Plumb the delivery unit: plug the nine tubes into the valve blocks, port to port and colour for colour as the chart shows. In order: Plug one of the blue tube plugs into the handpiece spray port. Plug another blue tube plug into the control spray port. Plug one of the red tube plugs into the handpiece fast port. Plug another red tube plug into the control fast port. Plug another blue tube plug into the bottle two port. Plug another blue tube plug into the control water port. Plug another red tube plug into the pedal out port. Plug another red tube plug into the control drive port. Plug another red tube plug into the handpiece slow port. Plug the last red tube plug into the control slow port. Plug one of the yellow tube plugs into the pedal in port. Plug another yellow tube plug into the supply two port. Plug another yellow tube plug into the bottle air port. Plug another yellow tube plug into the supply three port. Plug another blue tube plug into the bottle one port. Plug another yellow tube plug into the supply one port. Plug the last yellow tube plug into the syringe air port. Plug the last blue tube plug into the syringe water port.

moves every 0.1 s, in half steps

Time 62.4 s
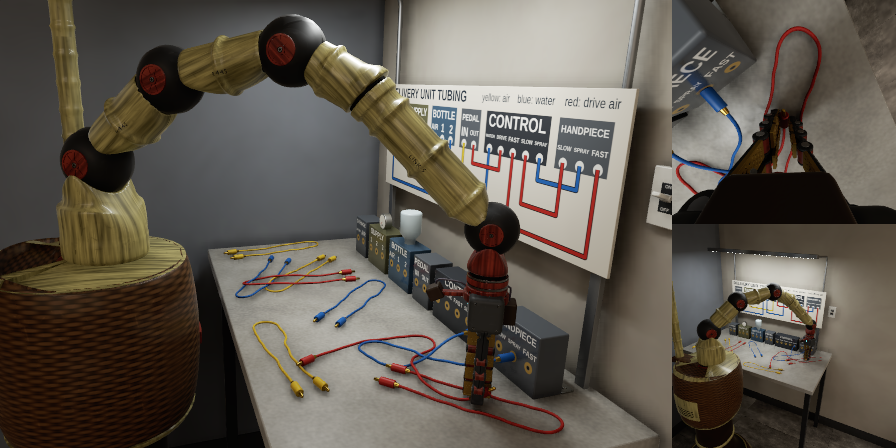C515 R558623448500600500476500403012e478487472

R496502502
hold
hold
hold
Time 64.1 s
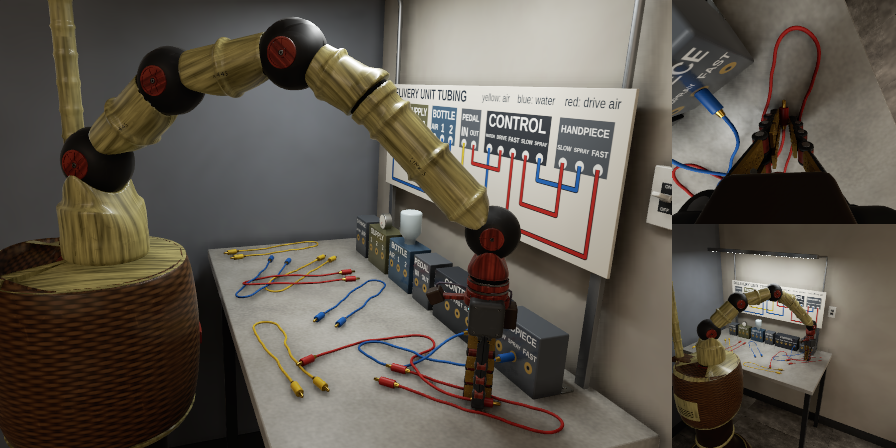C515 R558624447500600500477500403013e478488471

hold
hold
hold
hold
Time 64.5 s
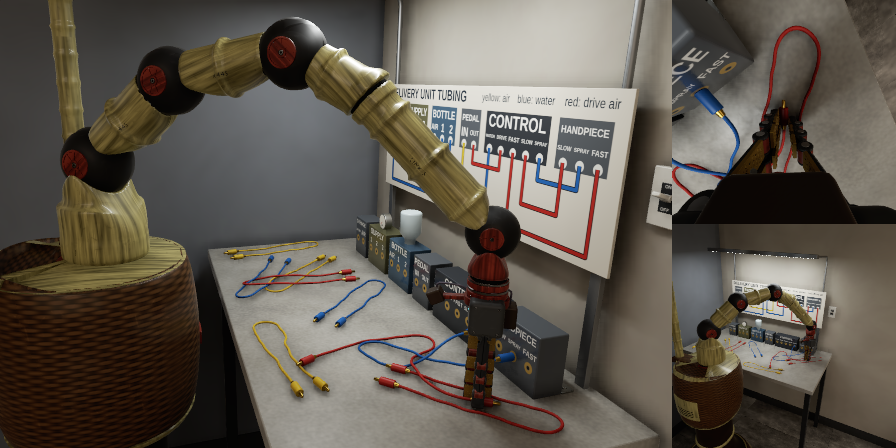C515 R558624447500600500477500403012e478488471

R498476502500496498500
R500458502500488498500
R508450505500468500500
R513458509500446500500
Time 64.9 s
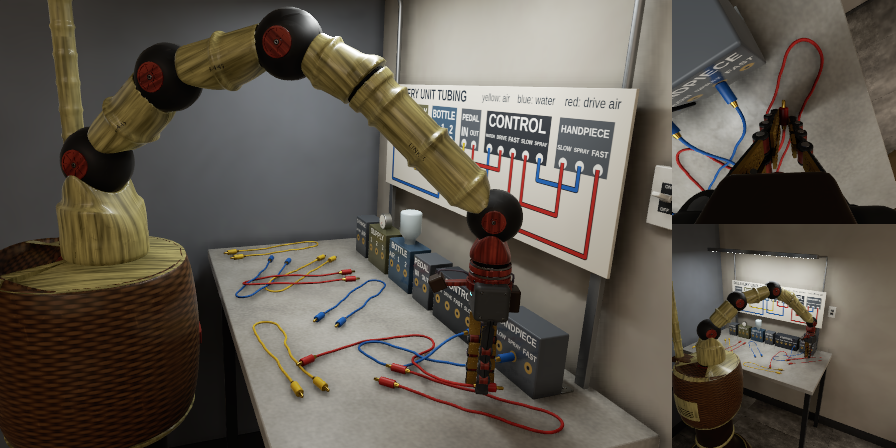C515 R559617448501600500493500400012e477485472

R523470510498436500500
R529480512498440498500
R531488514500456498500
R529490512500474498500
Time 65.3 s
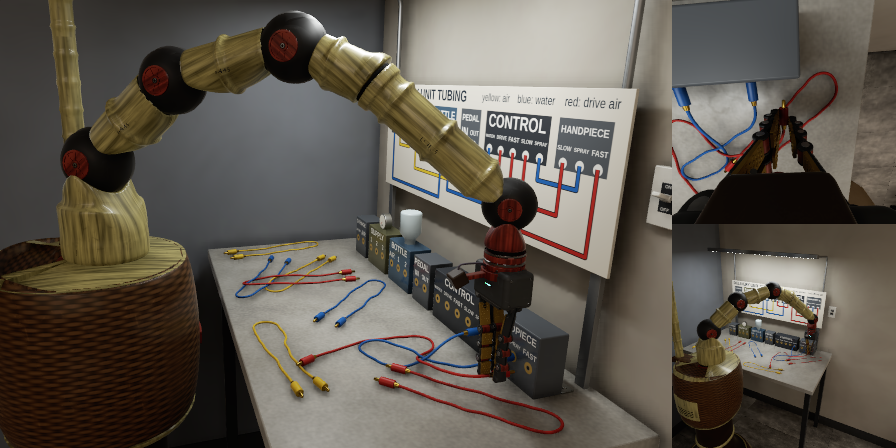C515 R566613450502600500531500405012e479486474

R523492510500488500500
R519496509
hold
R502496502500500498500
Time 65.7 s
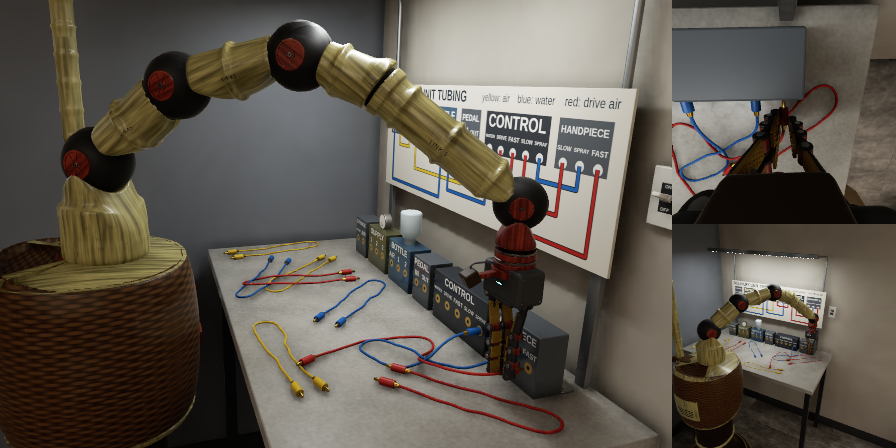C515 R569613452501600500534500406012e481489475

hold
hold
hold
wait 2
R502496504
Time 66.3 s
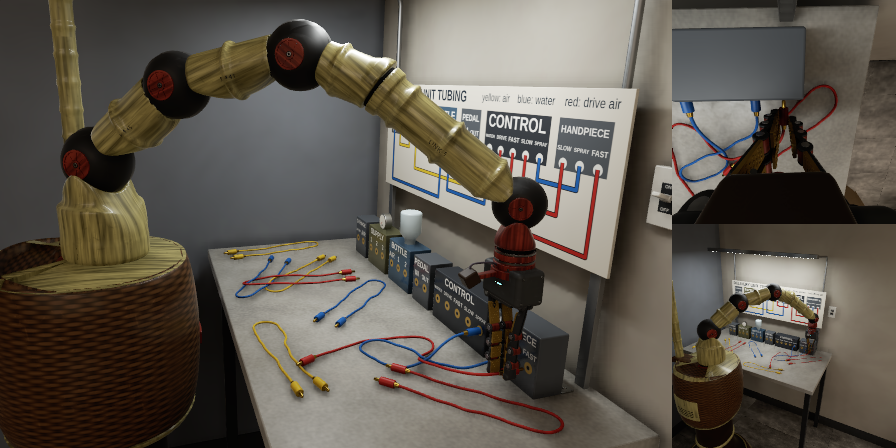C515 R569613452502600500534500406012e481489475

R509496507500500502500
R515494509
R517494507
R515494507
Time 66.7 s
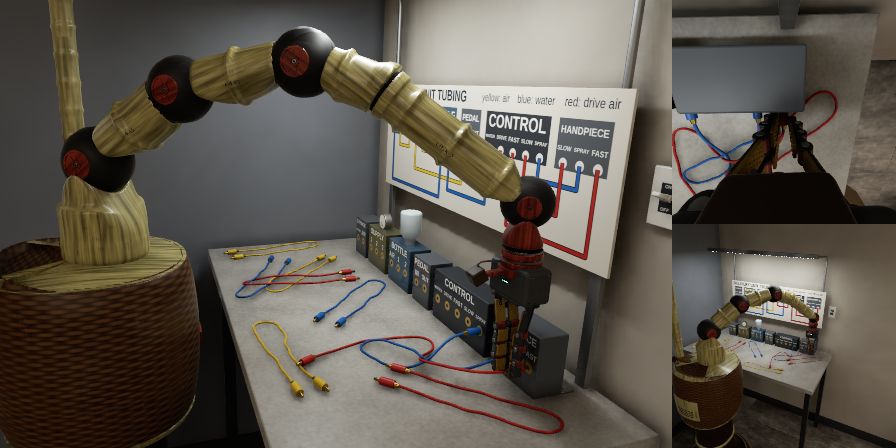C515 R572613453500600500534500406013e483492475

R515494507
R521494509
R525494510
hold
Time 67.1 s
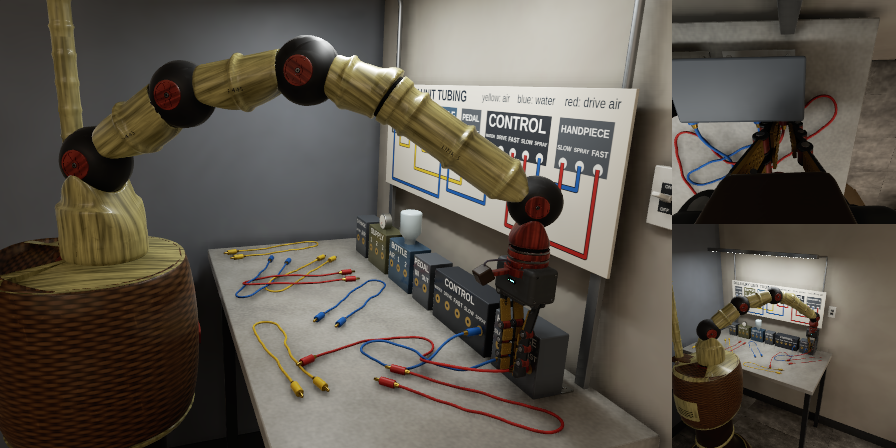C515 R575613454499600500534501406013e485495476

hold
R502494504
R494496500
R492496501
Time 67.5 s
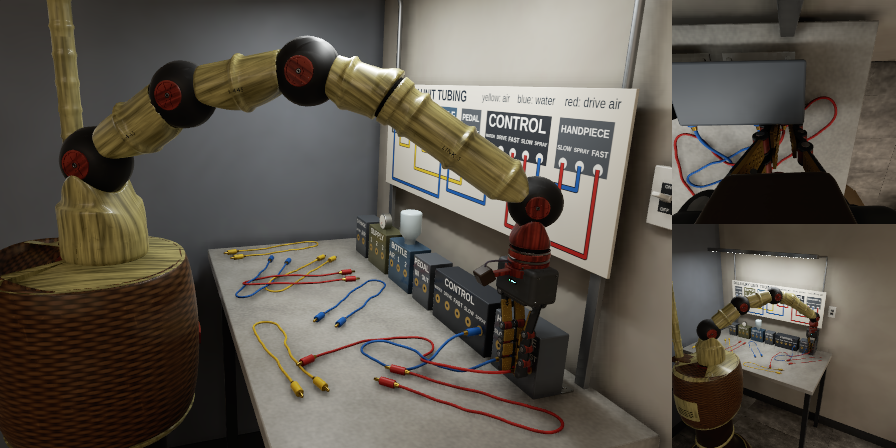C515 R575614454500600500534500406013e484494476

hold
hold
hold
hold
hold
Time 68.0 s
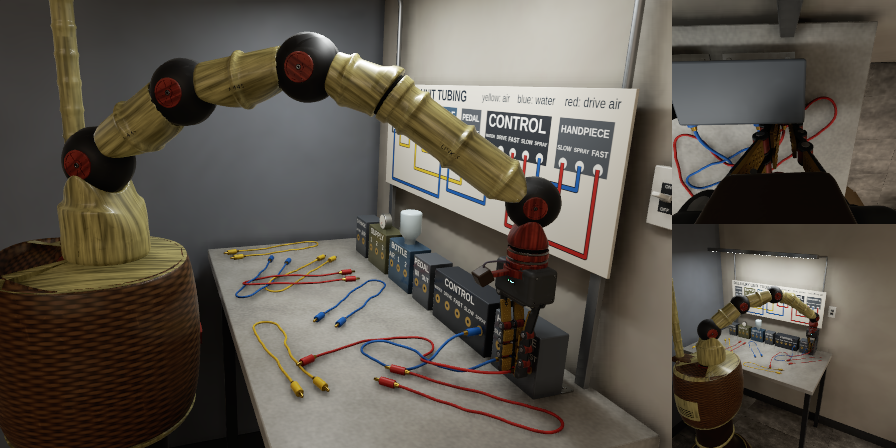C515 R575614454501600500534500406013e484493476

R494494500500498500511
hold
hold
hold
R496494500500500500500
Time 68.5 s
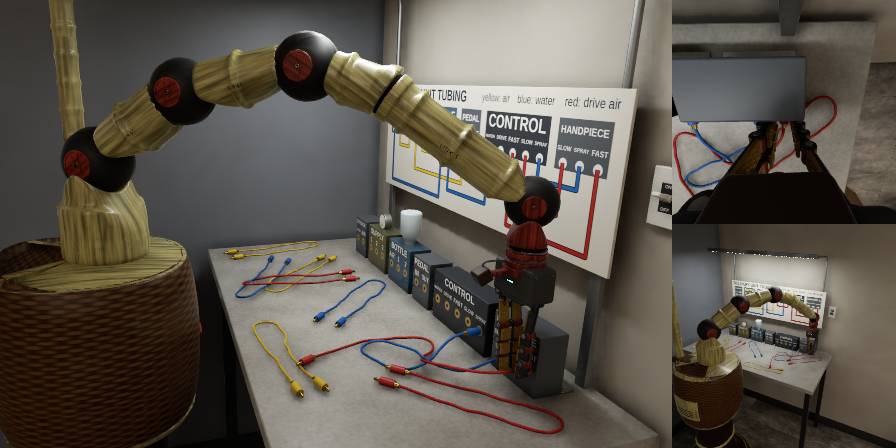C515 R574613454501600500534500406023e483493476

hold
R496488500
R490468501
R476448498500502500500
